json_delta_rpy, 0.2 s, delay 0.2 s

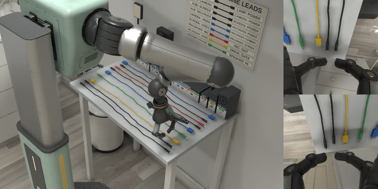R 270 -325 76, 9 -20 -98, 99 -7 10, 15, tips 0 -17 129, 23 103 129, 0 15 130, -23 103 129. L 313 273 76, 12 18 -98, -99 6 -11, 14, tips 0 17 129, 23 -98 133, 0 -15 130, -23 -98 133. Base. Camera -633 -1021 1156, 58 54 -61, 70 -72 2

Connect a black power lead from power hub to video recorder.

{"right": {"position": {"x": -4.4, "y": -0.8, "z": -29.1}, "grip": 0.11}, "left": {"position": {"x": -3.9, "y": -3.0, "z": -23.0}, "rotation": {"roll": 0.0, "pitch": 0.0, "yaw": -0.2}}}
